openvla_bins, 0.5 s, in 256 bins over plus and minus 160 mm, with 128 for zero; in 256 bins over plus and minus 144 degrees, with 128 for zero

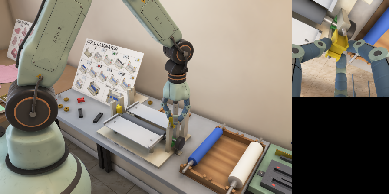R 106 76 861, 3 88 47, 78 28 -57, 21, tips 0 -23 148, 13 9 148, -13 9 148. Base. Camera 644, 0 -87 -49

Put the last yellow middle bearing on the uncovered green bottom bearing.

128 156 144 128 128 128 10 128 128 128 128 128 128 128 128 128 128 128 128
